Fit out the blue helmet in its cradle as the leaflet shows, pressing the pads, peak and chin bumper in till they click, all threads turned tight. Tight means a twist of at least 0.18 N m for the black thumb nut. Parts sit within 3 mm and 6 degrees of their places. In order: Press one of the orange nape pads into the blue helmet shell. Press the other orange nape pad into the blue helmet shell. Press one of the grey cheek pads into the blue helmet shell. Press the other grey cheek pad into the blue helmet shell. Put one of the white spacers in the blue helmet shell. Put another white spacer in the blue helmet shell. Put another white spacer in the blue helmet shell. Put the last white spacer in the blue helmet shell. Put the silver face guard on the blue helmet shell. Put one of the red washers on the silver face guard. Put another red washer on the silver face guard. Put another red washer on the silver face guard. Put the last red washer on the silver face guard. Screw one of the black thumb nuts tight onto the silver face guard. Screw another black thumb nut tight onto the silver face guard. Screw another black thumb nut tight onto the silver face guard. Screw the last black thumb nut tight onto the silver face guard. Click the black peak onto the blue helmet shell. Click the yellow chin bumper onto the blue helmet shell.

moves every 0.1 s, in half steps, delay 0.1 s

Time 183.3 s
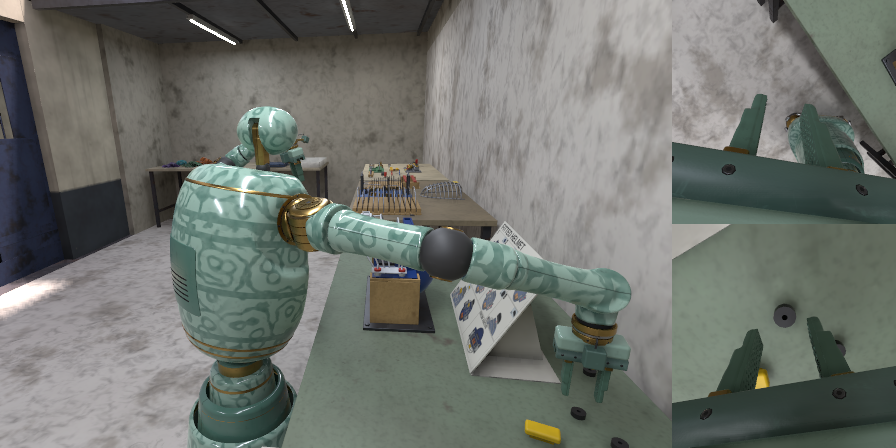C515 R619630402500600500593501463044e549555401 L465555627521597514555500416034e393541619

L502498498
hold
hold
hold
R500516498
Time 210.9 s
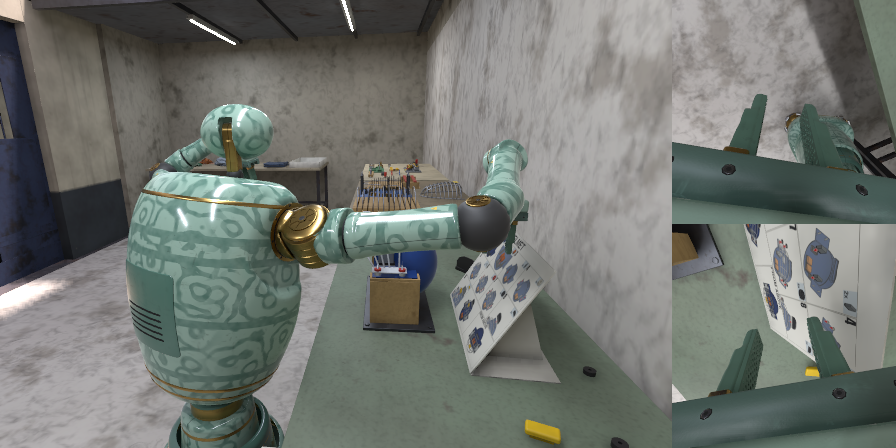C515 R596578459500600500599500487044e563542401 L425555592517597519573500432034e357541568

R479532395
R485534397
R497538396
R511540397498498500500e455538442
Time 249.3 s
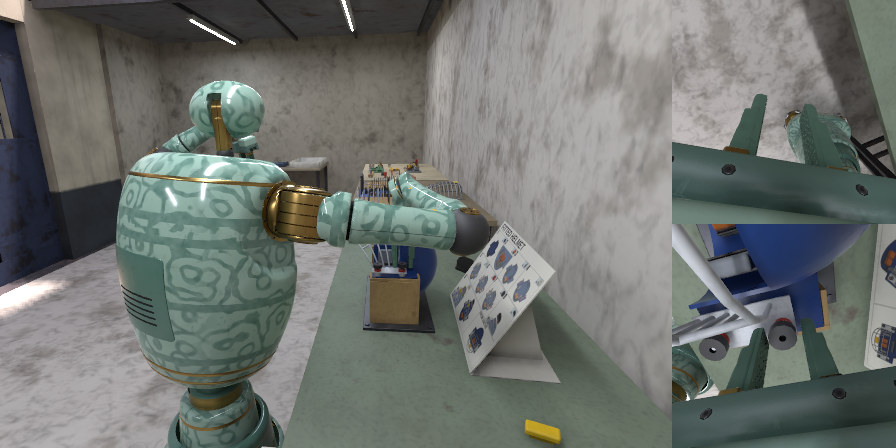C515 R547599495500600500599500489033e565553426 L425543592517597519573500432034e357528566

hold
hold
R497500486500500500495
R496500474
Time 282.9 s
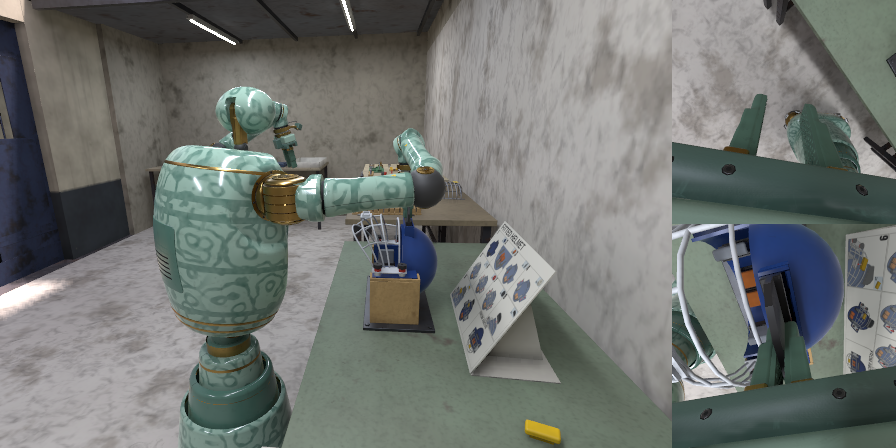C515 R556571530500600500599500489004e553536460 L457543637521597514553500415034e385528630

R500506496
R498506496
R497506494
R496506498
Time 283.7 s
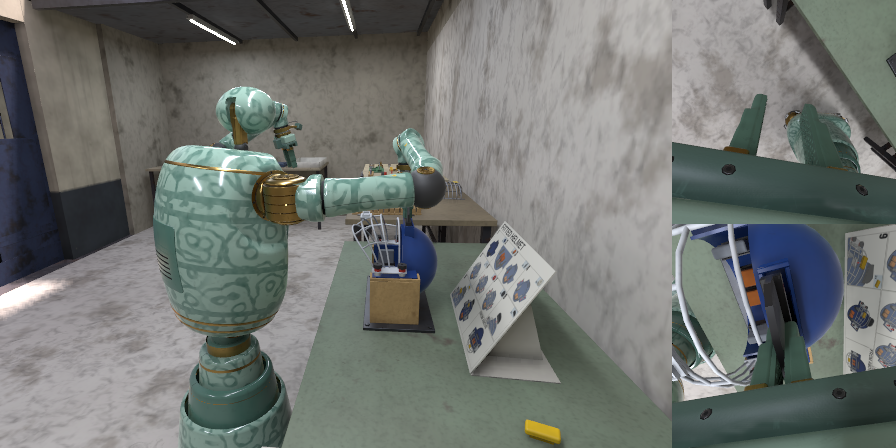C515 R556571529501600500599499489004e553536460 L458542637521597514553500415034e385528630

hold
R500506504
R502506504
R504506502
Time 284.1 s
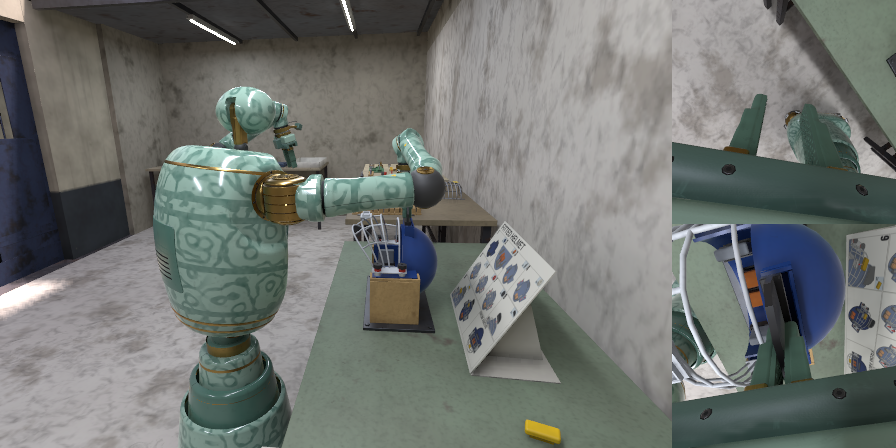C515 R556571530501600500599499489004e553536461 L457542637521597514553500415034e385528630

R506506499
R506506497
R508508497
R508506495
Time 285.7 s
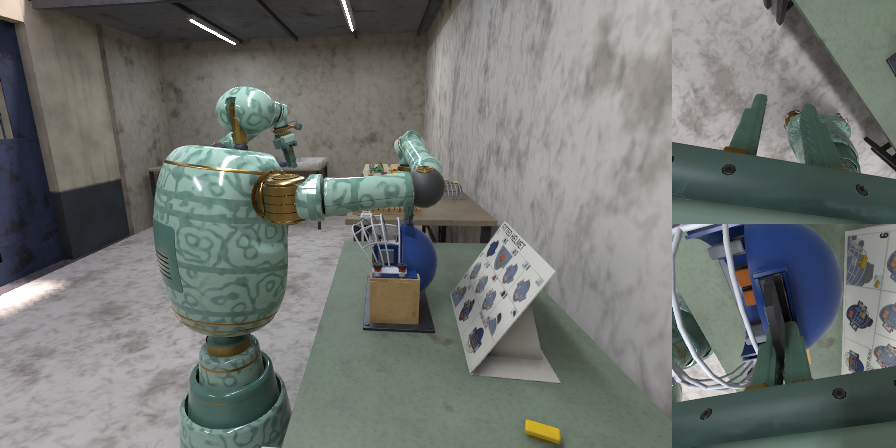C515 R557573529500600497599499489004e553536461 L457542637521597514553500415034e385528630

R500510496
R500510496494500501500
R500508498
R500500500500500500500
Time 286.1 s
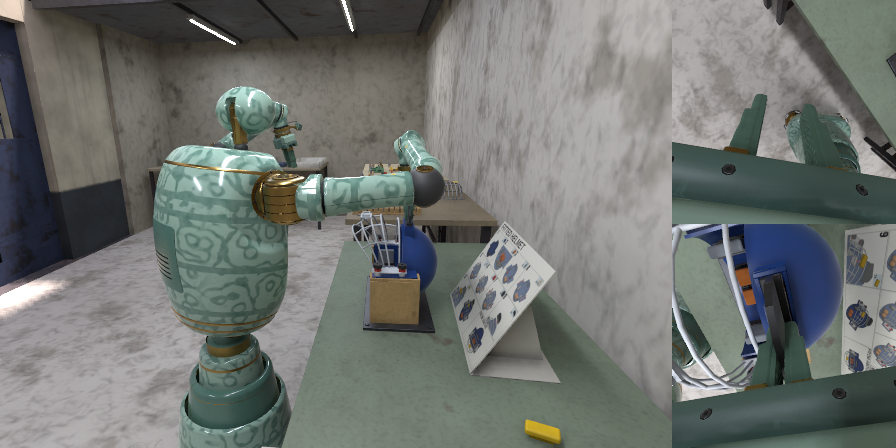C515 R557573529500600497599499489004e553536461 L457543637521597514553500415034e385528630

hold
hold
hold
hold
R500506500
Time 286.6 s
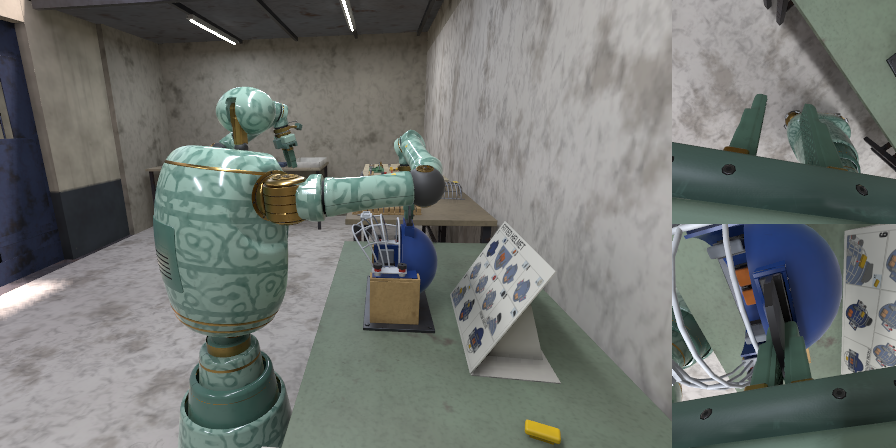C515 R557573529501600497599499489004e553536461 L458542637521597514553500415034e385528630

R500512500
R500518498
R502526498
R502530498
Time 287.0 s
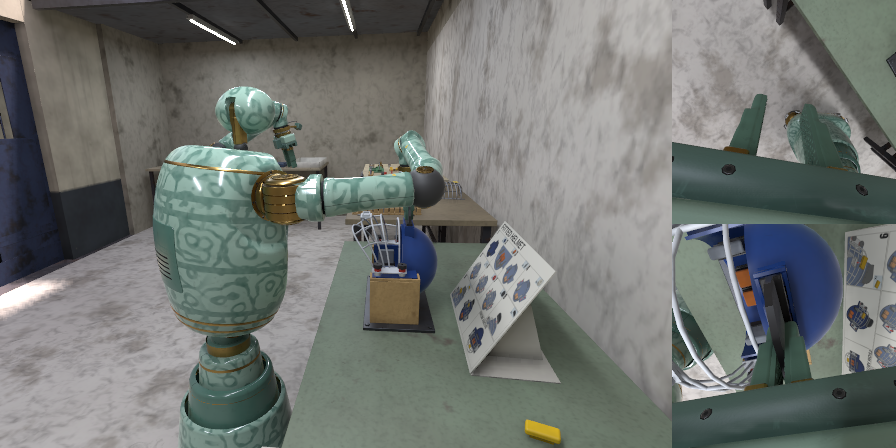C515 R557573529500600498599499489004e553536461 L457542637521597514553500415034e385528630

R502532500
R502532500
hold
R502524500
R502516500
R500510500
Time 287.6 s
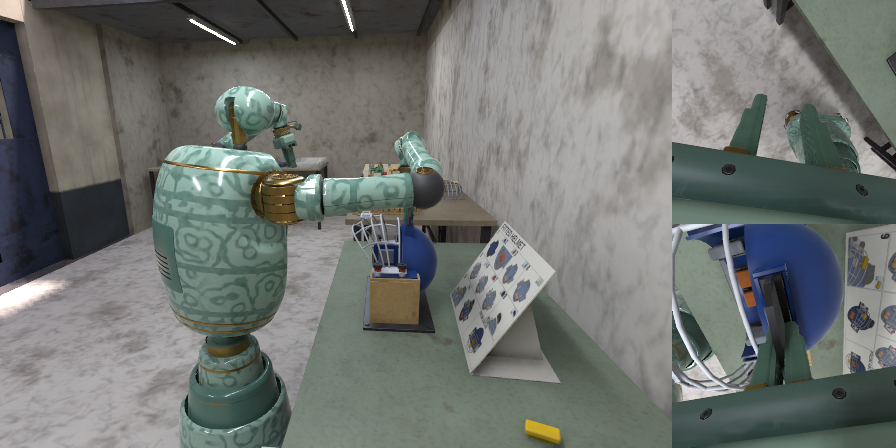C515 R557573529500600499599500489004e553537460 L457543637521597514553500415034e385528630

R500502500
hold
hold
hold
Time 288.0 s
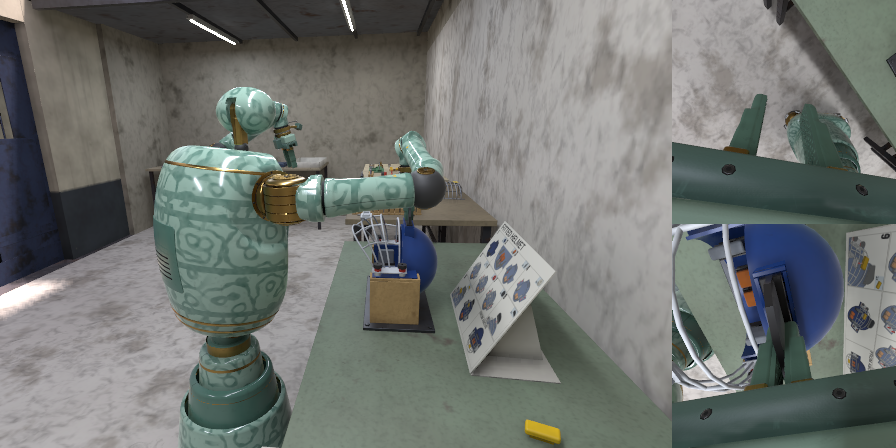C515 R557573529500600499599500489004e553537460 L458542637521597514553500415034e385528630

R500500500500500500500
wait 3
R500500500500500500515
hold
hold
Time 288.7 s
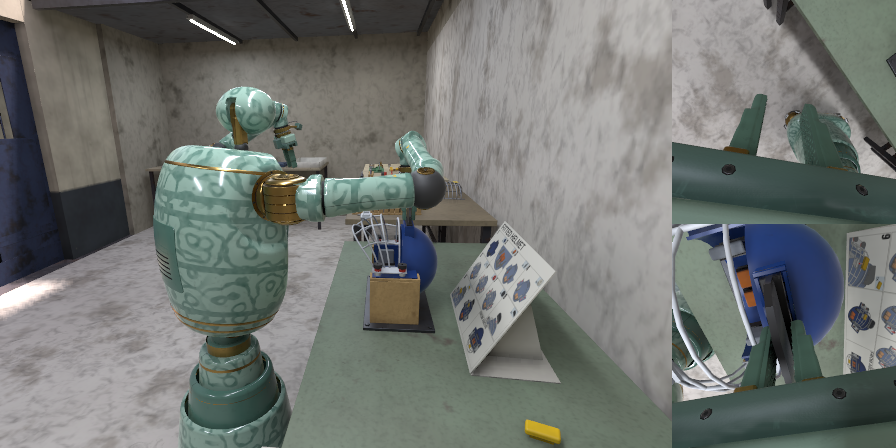C515 R557573529499600499599500489019e553537460 L458542637521597514553500415034e385528630

hold
R500492500498500498500
R500474500496500498500
R498446502
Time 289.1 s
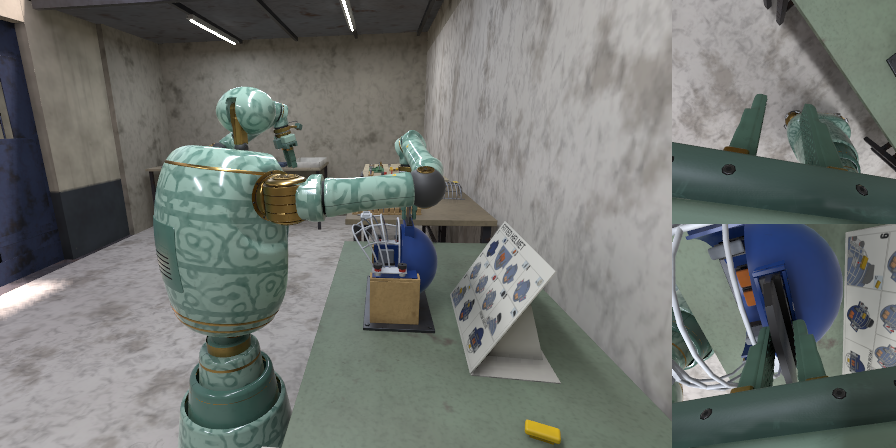C515 R557572529500600498599500489019e553536460 L458542637521597514553500415034e385528630

R498414502498502500500
R501402486500506500500
R507416447500512500500
R514446410500514500500
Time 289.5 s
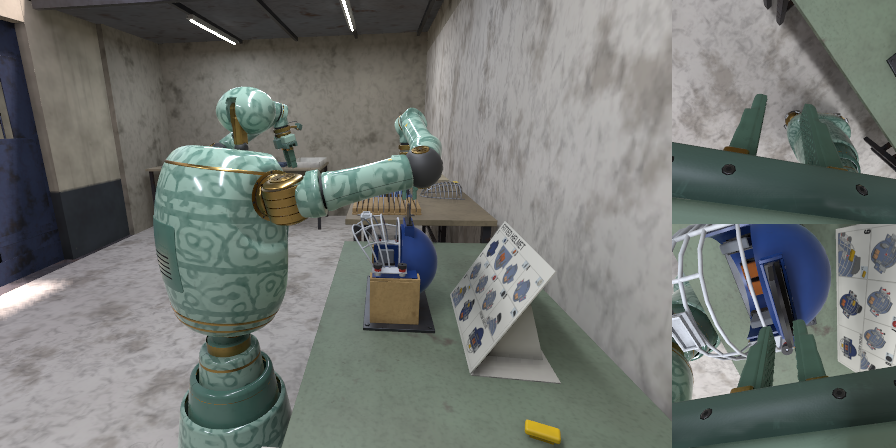C515 R557555528500600497599499486019e551525462 L457543638521597514553500415034e385528630

R518478390500512500500
R522502386500508500500
R524520387498506500500
R524530387498504500540
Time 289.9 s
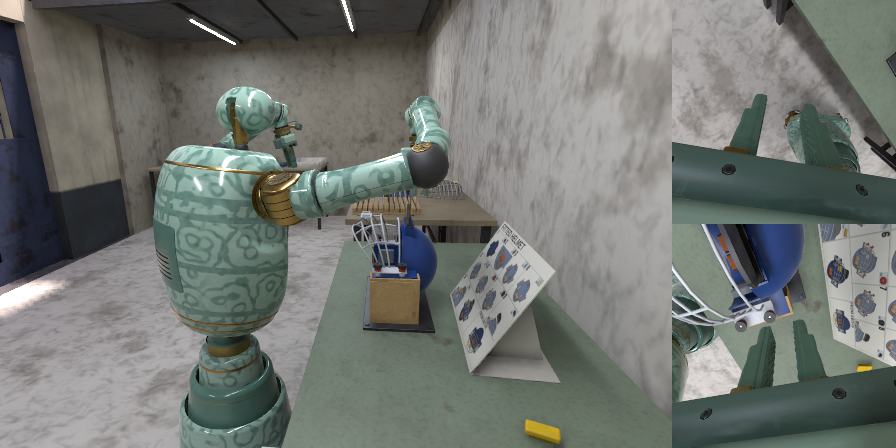C515 R562552503500600498598499478019e548523438 L458543637521597514553500415034e385528630

R522536388498504500540
R522540388500504500540
R523542394500504500521
R523546394
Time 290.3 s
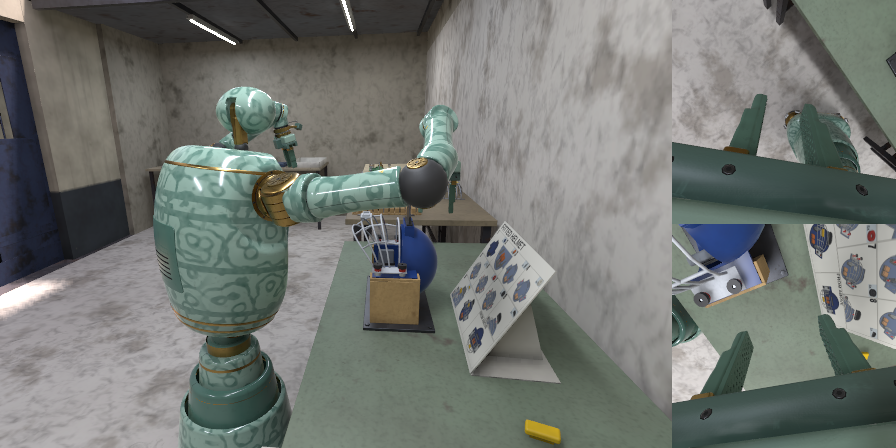C515 R567559482500600498597499476076e543528423 L458542637521597514553500415034e385528630

R525546393498502500500
R523546394498502500500
R523546396
R523548396498504500500
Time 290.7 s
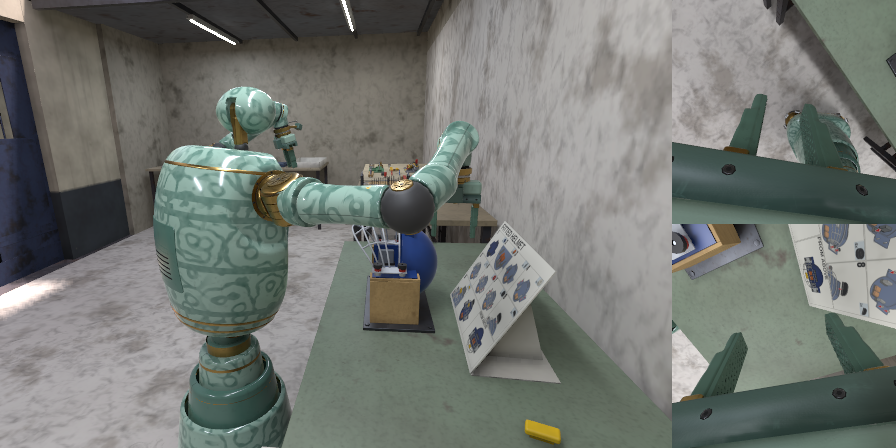C515 R572568460500600498597499474076e533536407 L458542637521597514553500415034e385528630

R525548397
R525550397500504500500
R527552397500504500500
R527552399500506498500e462522475
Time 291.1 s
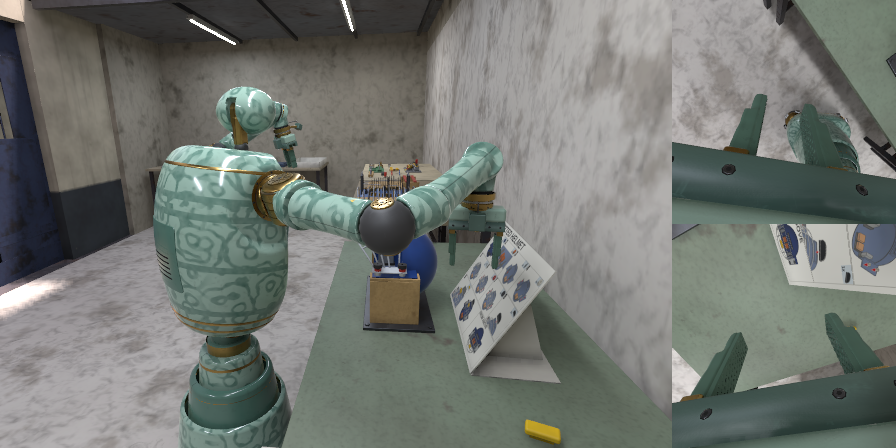C515 R578580436499600498596500471076e521543396 L458542637521597514553500415034e385528630

R527554401498506498500e470524481 Le502502502
R527556403498506500500
R530558405500508500500
R530562405500510498500
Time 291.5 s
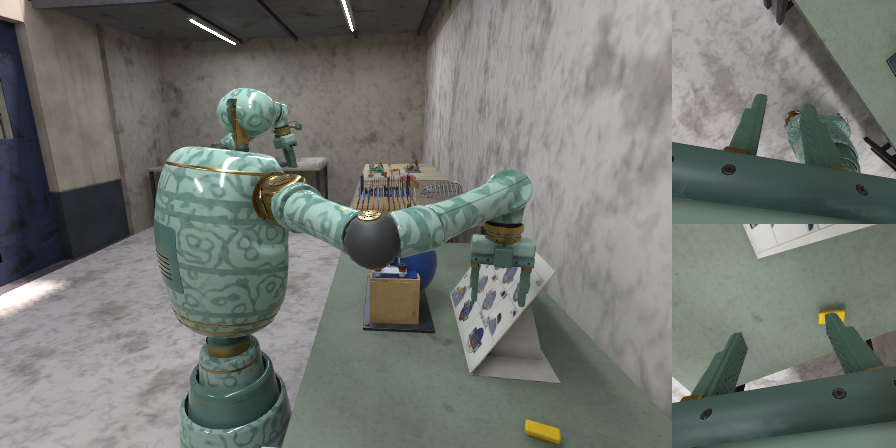C515 R583590418499600498595500468076e517546393 L458542638521597514553500415034e385528630

R532564409500512498500
R534570413500512498500
R535574419500512498500
R530580429498510498500
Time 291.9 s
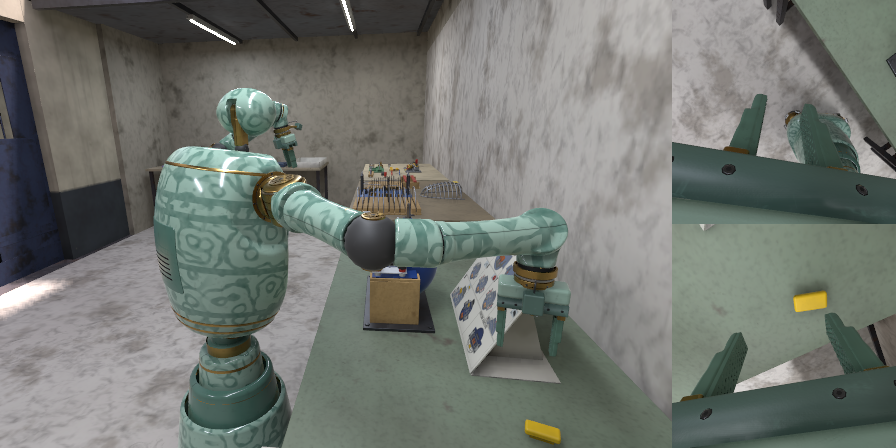C515 R589605399499600498592500460076e517547393 L458542637521597514553500415034e385528630

R522588450498508498500
R515586471500508498500
R509566487
R506542495500502496500
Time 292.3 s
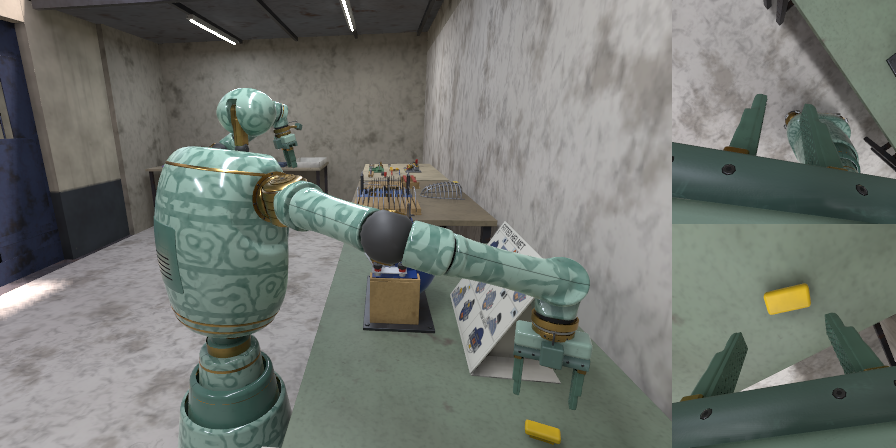C515 R593622389499600498589500455076e524546398 L458543637521597514553500415034e385528630

R502520502
hold
R500500502
hold
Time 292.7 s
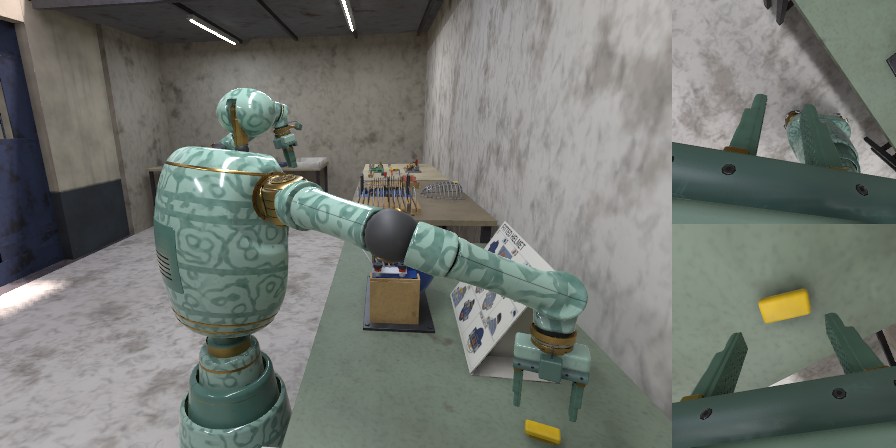C515 R593626389500600498589499454076e526546400 L458543637521597514553500415034e385528630

R502504502
R507514505502500502500
R511526507504500502500
R509540505
R502546500
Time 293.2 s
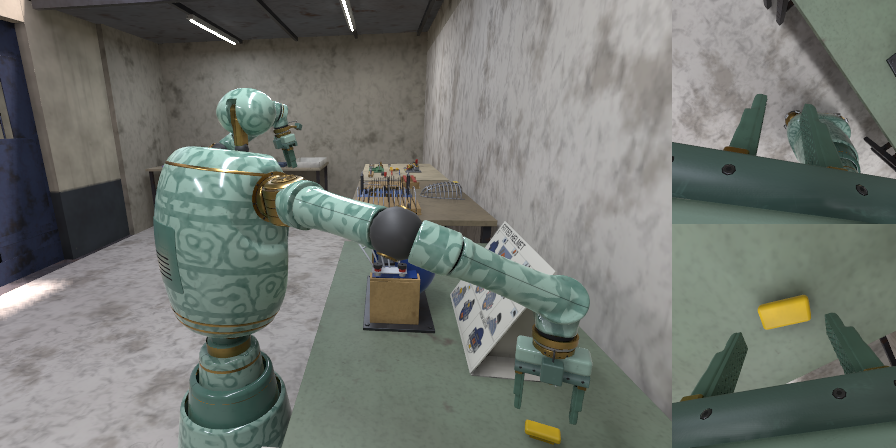C515 R594629390500600499589500454076e529546403 L458542637521597514553500415034e385528630

R500542500
R500534500500500500500
R500526500
R500516500
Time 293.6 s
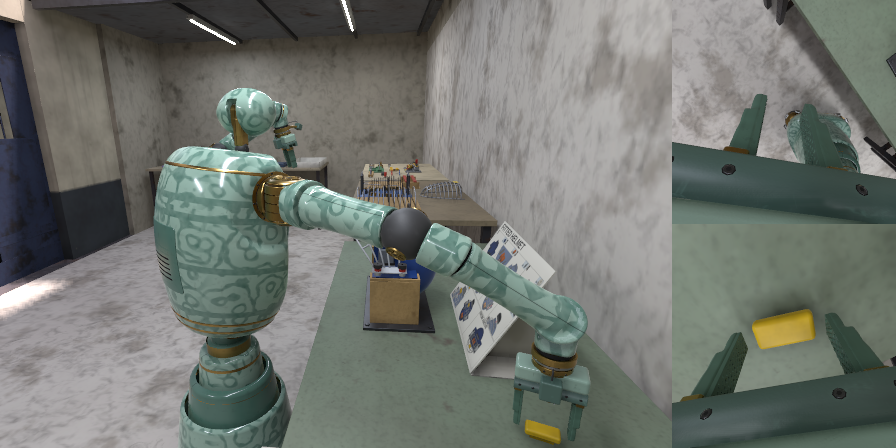C515 R595638390500600500589500454076e534548408 L458542637521597514553500415034e385528630

R500508500
hold
hold
R500498500500500500460
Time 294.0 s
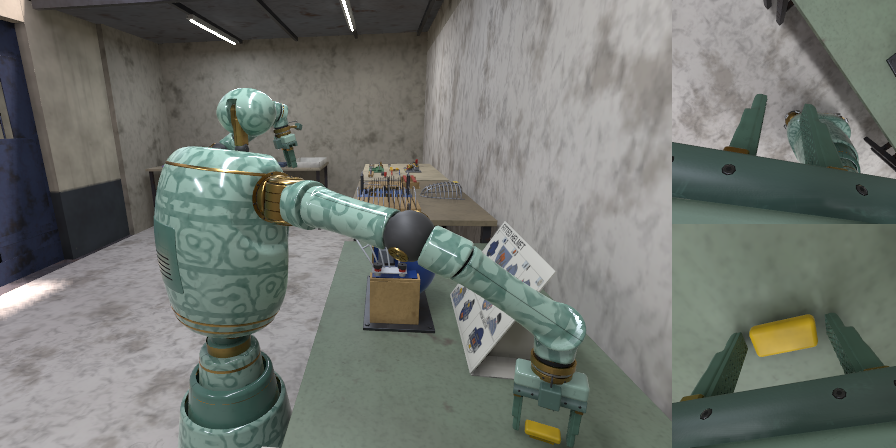C515 R595640390500600500589500454076e535550409 L458543637521597514553500415034e385528630

R500498500500500500460
R500500500500500500460
R498500500500500500490
R498500500500500500490
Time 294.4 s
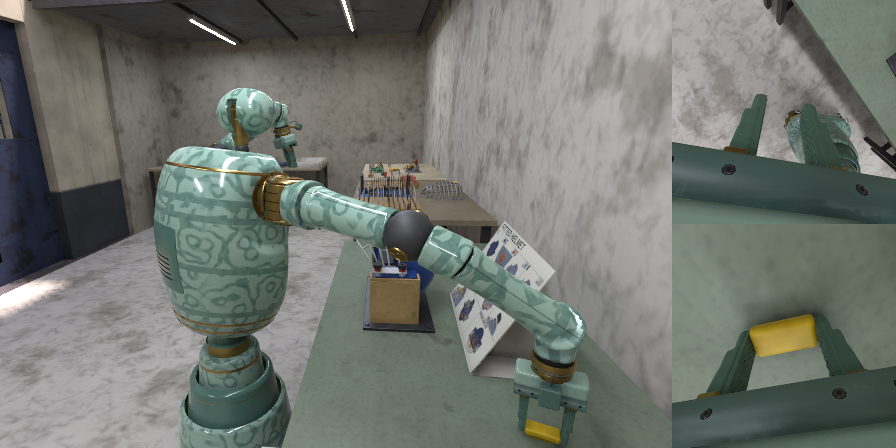C515 R595640390500600500589500454057e535549409 L458543637521597514553500415034e385528630

R500500498500500500490
hold
R500500500
hold
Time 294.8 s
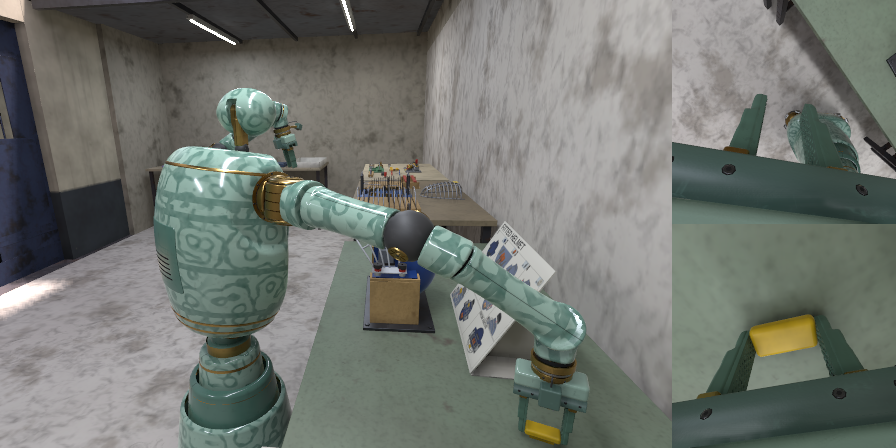C515 R595640390500600500589500454057e535549409 L458543637521597514553500415034e385528630

hold
hold
R500480500
R500454500500502500500
R495422507500514500500
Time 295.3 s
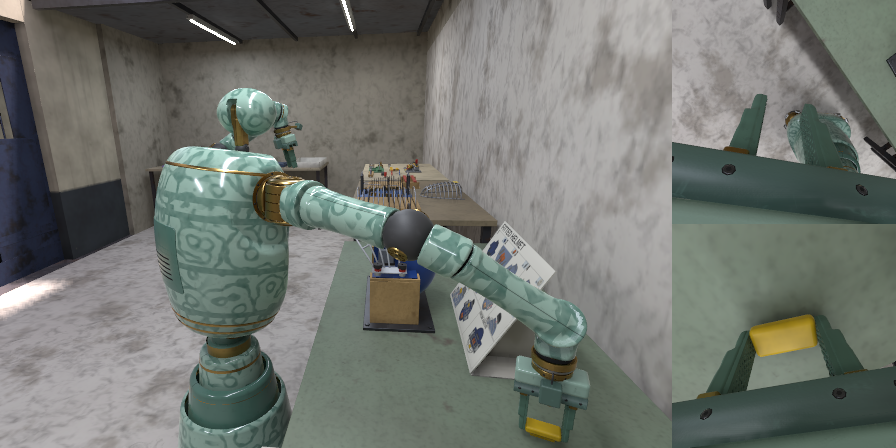C515 R595638390500600499589500454057e534549408 L458543637521597514553500415034e385528630

R487404517500524502500
R475408540500526502500
R464418564500524500500
R455430578500520500500
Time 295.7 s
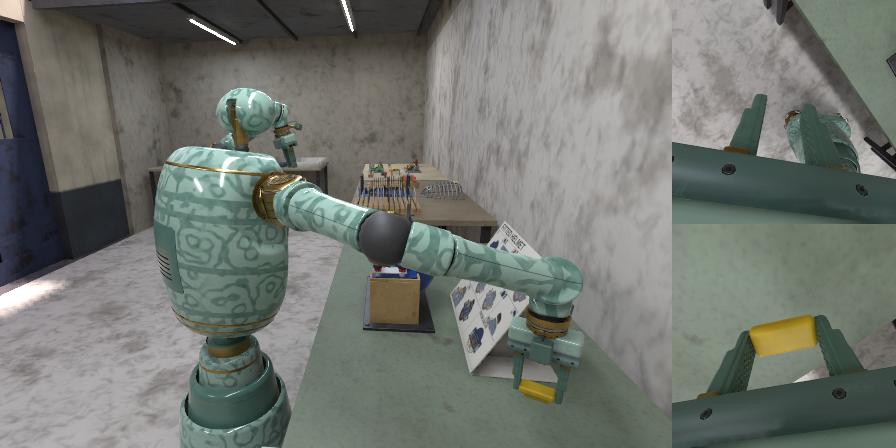C515 R590618398500600500580500440057e520547395 L458543637521597514553500415034e385528630

R447436585500516500500
R446444589500514502500
R446446593502514502500
R448448593502514504500 L500500500
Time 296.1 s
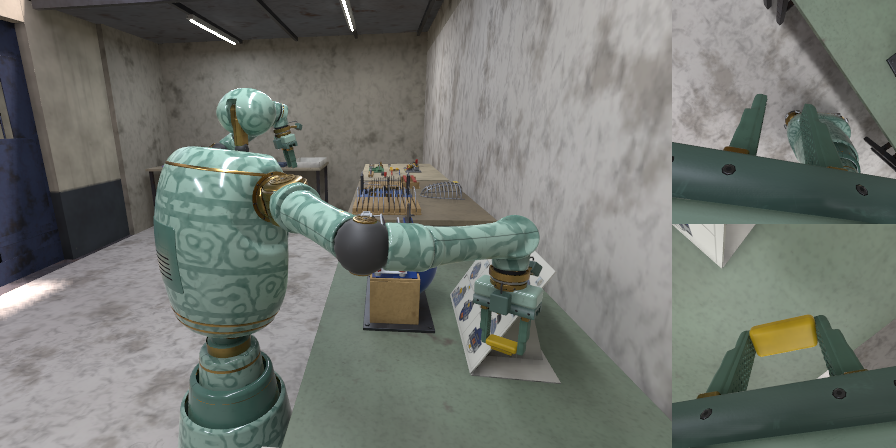C515 R581606413501600499573499432057e513548391 L458543637521597514553500415034e385528630

R448448593502514504500e500500498
R450446595500514502500e509500505
R452444595500514502500e517498509
R452444595502514502500
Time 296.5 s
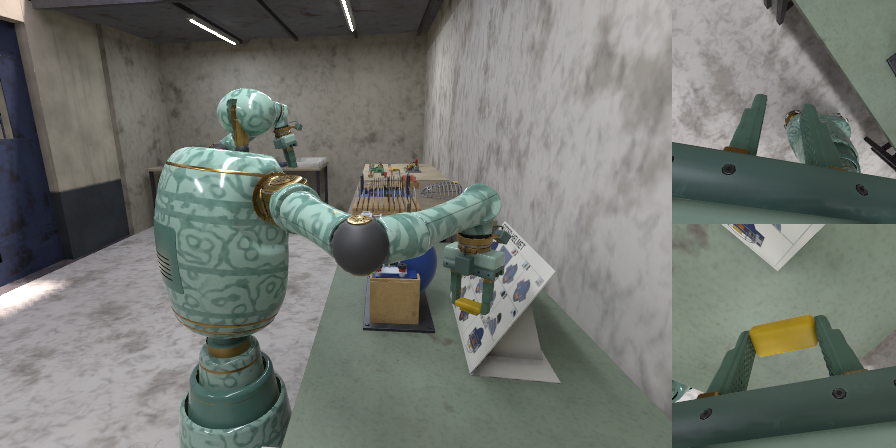C515 R571595432501600499566499425057e512547390 L458543637521597514553500415034e386528630

R452444595502514502500
R454444594500514504500
R454444594500514504500
R454442594502514502500
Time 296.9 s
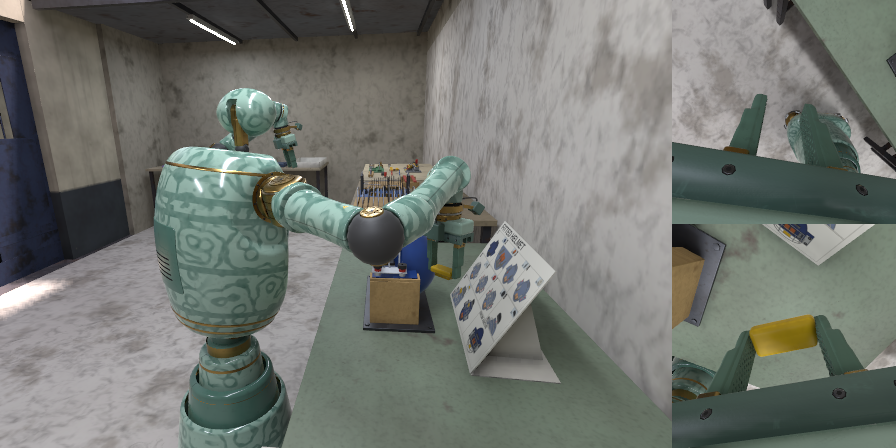C515 R562583451500600499557499418057e518545394 L458543637521597514553500415034e385528630

R454442594502514502500
R456442596500516502500
R456444596500516502500
R456444596500516502500e557454573
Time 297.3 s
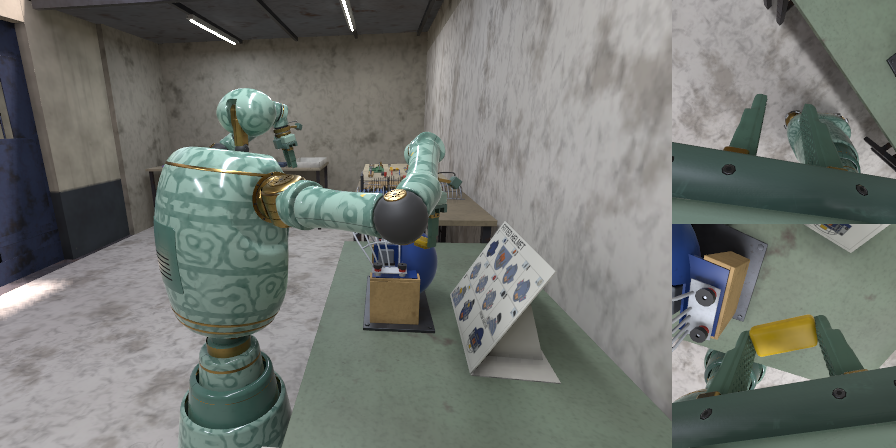C515 R553571470501600499548499412057e530539403 L458543637521597514553500415034e385528630

R454446596502516502500e553452580
R454448596502518502500e550454584
R455454598500520502500e546458592
R455456600500520504500e539456601
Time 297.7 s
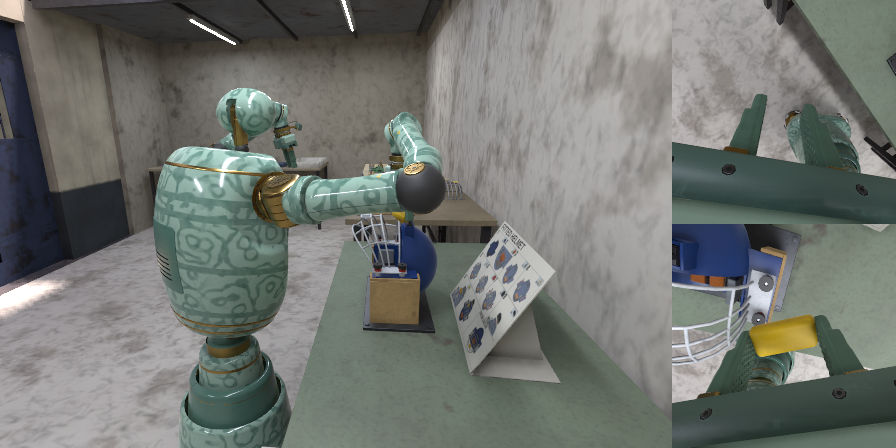C515 R544560490501600499536499407057e541530420 L458543637521597514553500415034e385528630

R453462603502522502500e534464607
R451470605502526502500
R451480605500528502500
R449492607500532502500
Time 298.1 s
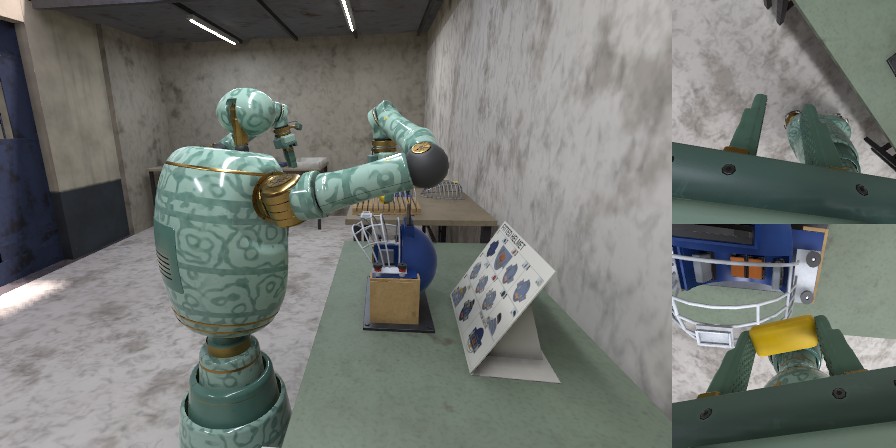C515 R533552514500600499516499401057e549521448 L458543637521597514553500415034e385528630

R451506605502534502500
R460532588502534502500
R471554561502530502500
R485556531502520500500
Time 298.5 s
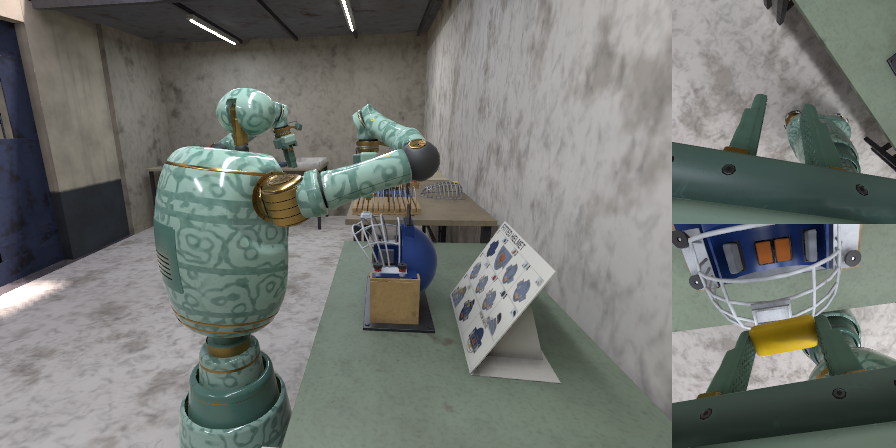C515 R526556531500600499495499400057e550522465 L457543638521597514553500415034e385528630

R493546511
R496526502
R498512500
R500502500
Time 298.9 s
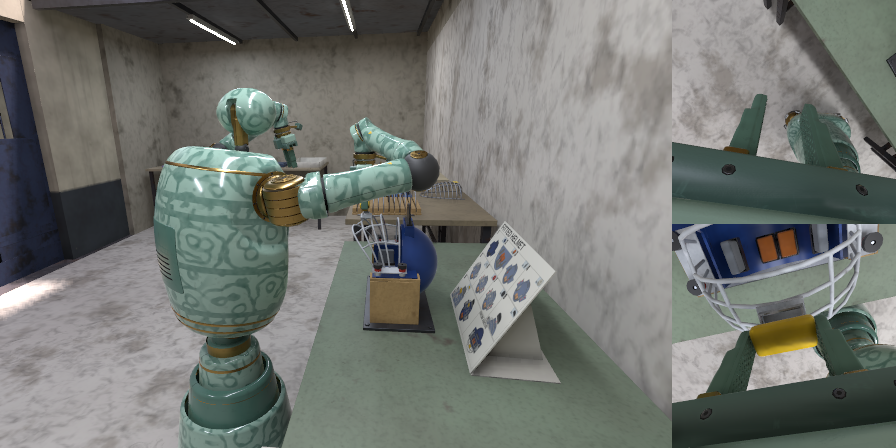C515 R524563533500600500489500401057e551528469 L458543637521597514553500415034e385528630

hold
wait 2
R502500500
R506502499498502500500
R506506499
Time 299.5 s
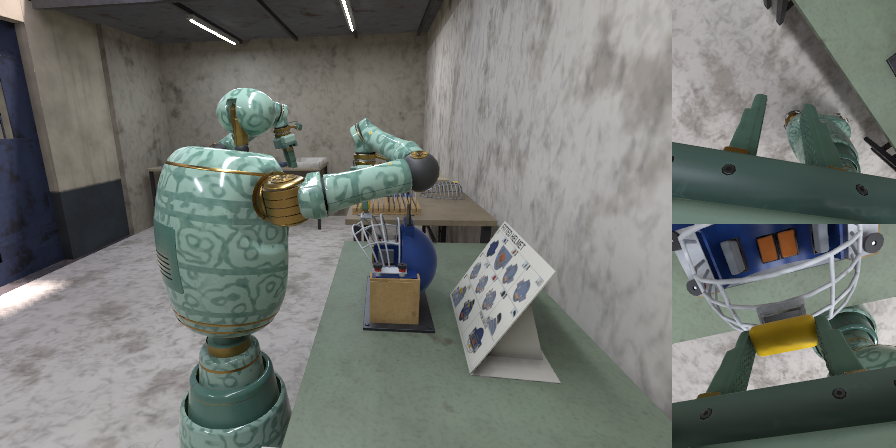C515 R524564533500600500489500401057e551528469 L458543638521597514553500415034e385528630

R502510500
R500512500
R500510498
R500508498
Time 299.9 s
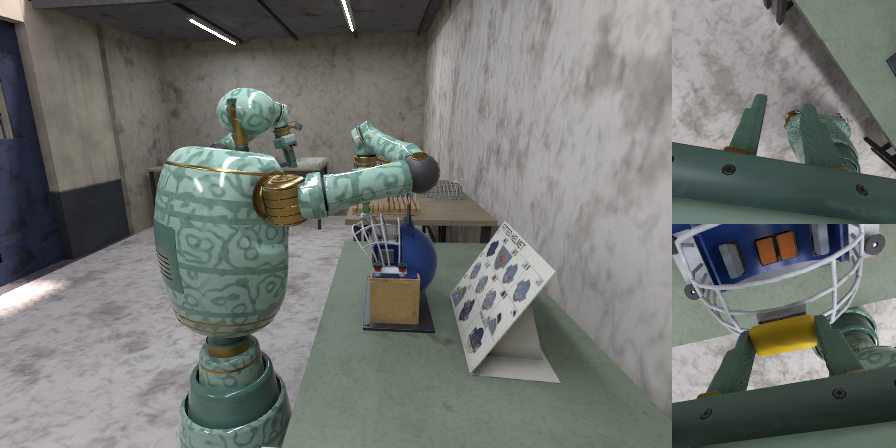C515 R525566533500600499488499401057e552530469 L458543637521597514553500415034e385528630

R500506500
hold
hold
hold
R500506498
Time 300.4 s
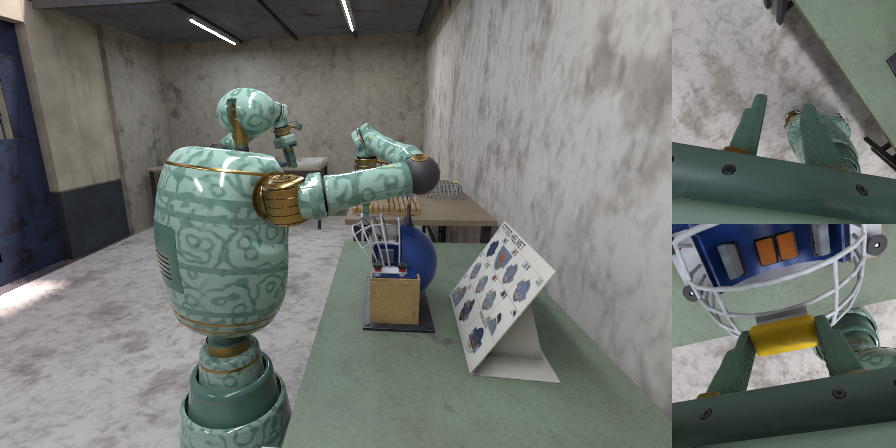C515 R525567533500600499488499401057e552530469 L458543637521597514553500415034e385528630

R500512498
R500516500
R500522500
R500528500
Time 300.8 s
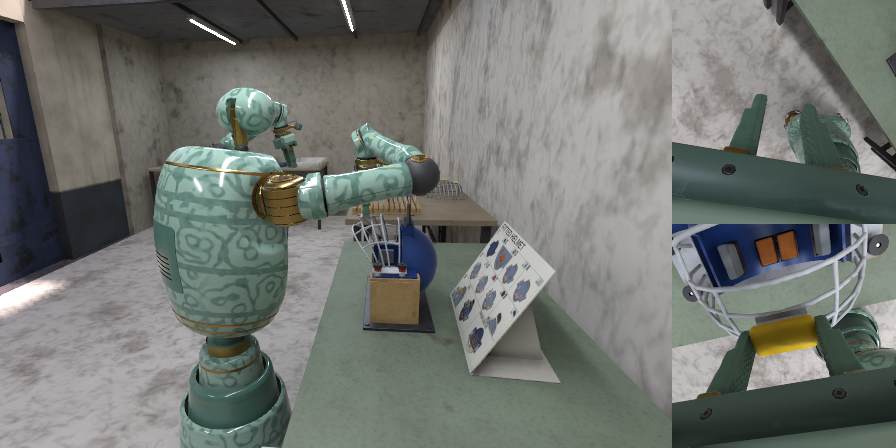C515 R525568533500600500488500401057e552531469 L457542637521597514553500415034e385528630

R502530500
hold
hold
R504522500
R504514500
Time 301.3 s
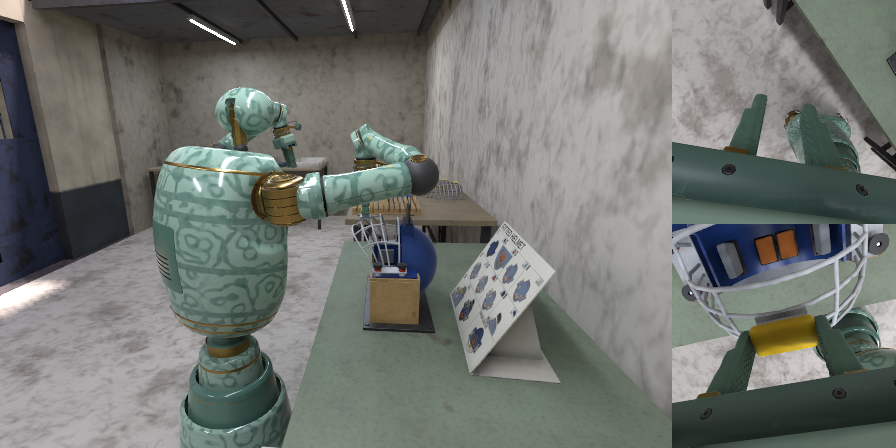C515 R525568533500600499488500401057e552531469 L457543637521597514553500415034e385528630

R502508500
R500502500
R500500500
hold
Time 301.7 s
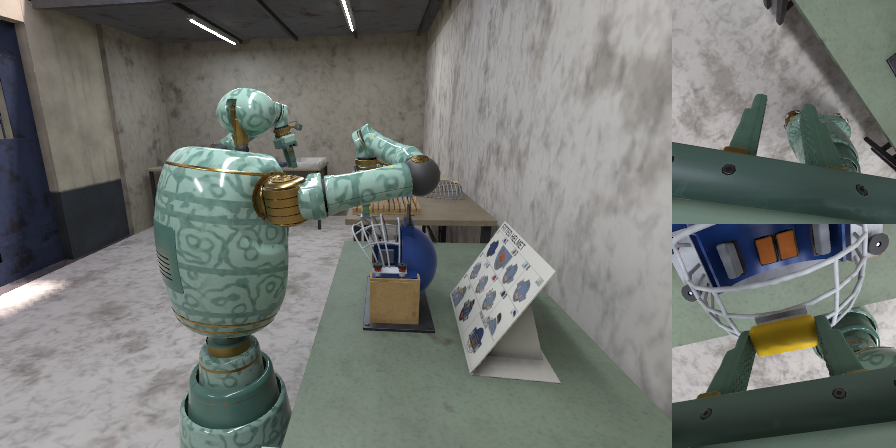C515 R525568533499600499488499401057e552531469 L458543637521597514553500415034e385528630

hold
R500500500500500498513
hold
hold
hold
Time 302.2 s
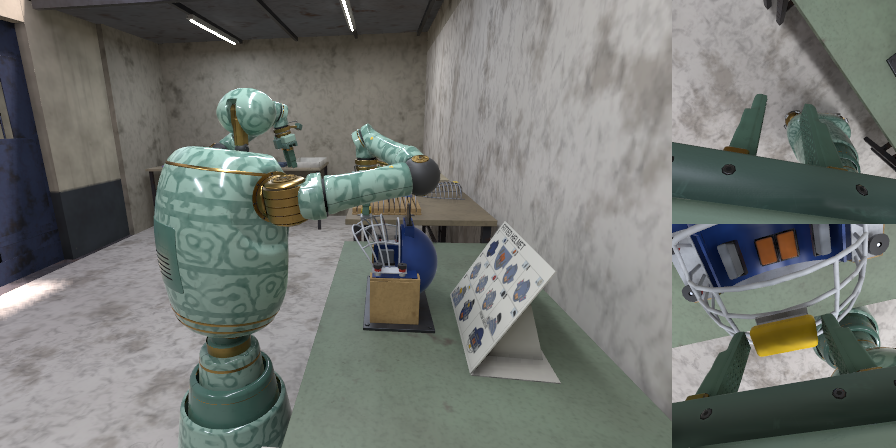C515 R525568533500600499488499401070e552531469 L458543637521597514553500415034e385528630

R500490498
R500470498
R491446491
R478426474
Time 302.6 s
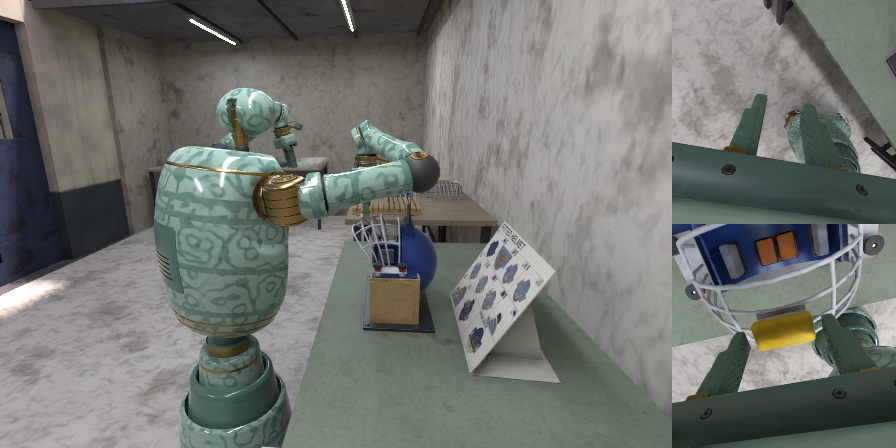C515 R525562533500600499488499401070e551527469 L458543638521597514553500415034e385528630

R466420453500500500510
R456428440
R461444443
R470462458
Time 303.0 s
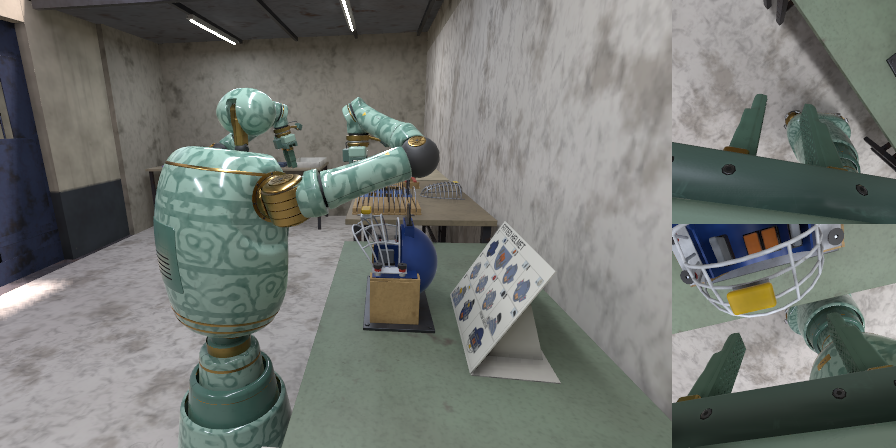C515 R517547522501600500488500401080e549518463 L458542637521597514553500415034e385528630

R484478475
hold
hold
hold
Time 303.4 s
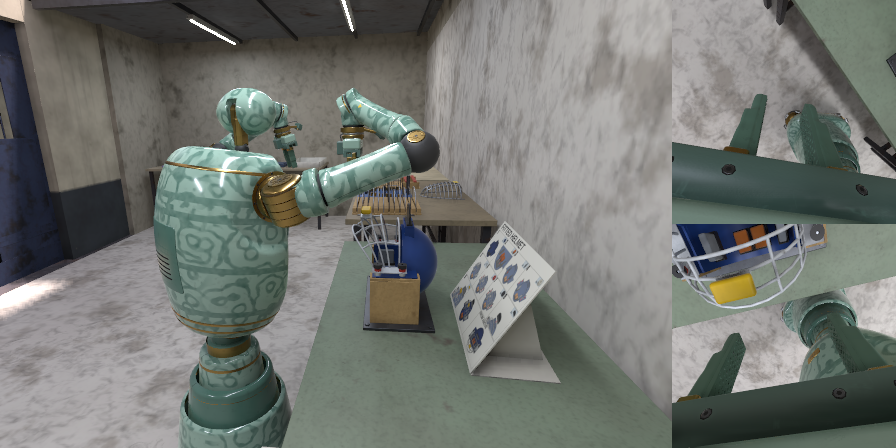C515 R515544519501600500488500401080e549516461 L458543637521597514553500415034e385528630

hold
hold
hold
hold
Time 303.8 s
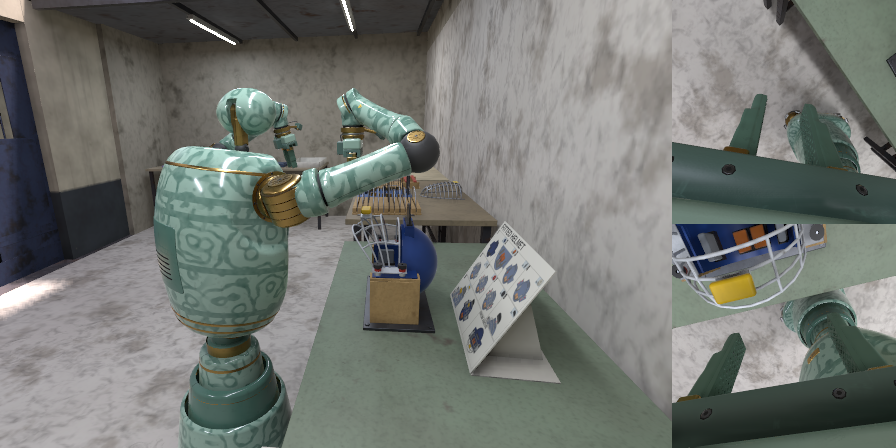C515 R515544519500600499488499401080e549516461 L458543637521597514553500415034e385528630

hold
hold
hold
hold
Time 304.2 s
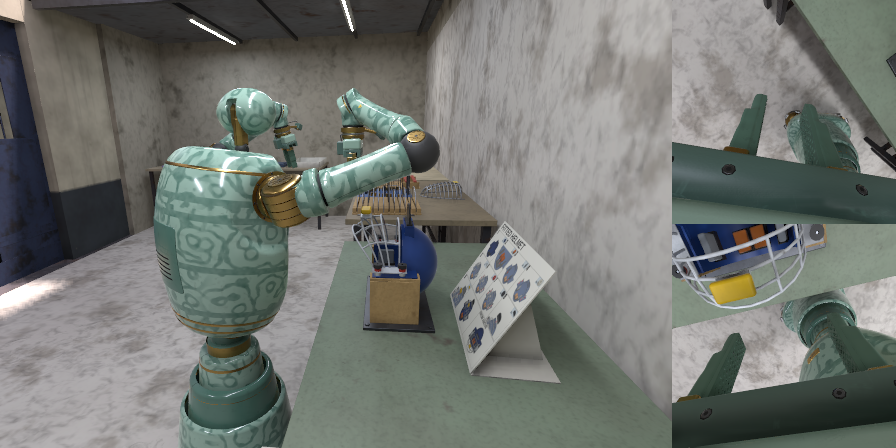C515 R515544519500600499488499401080e549516461 L458543637521597514553500415034e385528630

done
